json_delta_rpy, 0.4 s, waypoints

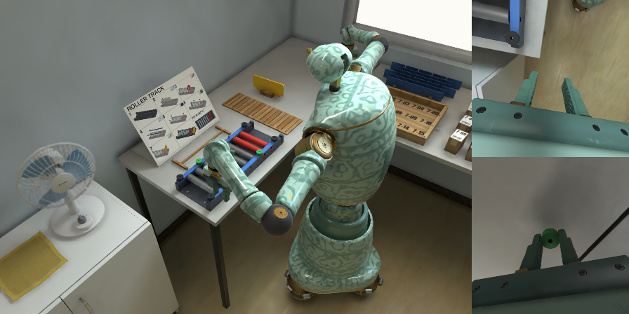R 231 -772 854, -1 -1 -100, -84 -54 1, 27. L 360 439 974, 1 0 -100, -97 25 -1, 41. Base. Camera -135 1190 1998, 36 -63 -69, -89 -45 -5

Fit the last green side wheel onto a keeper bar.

{"right": {"position": {"x": 33.7, "y": 87.3, "z": 32.8}, "rotation": {"roll": 0.2, "pitch": 0.1, "yaw": 0.0}, "grip": 0.00}, "left": {"position": {"x": 0.2, "y": 0.5, "z": -0.3}}, "base": {"forward": 0.0, "left": 0.1, "turn_left": 0.0}}
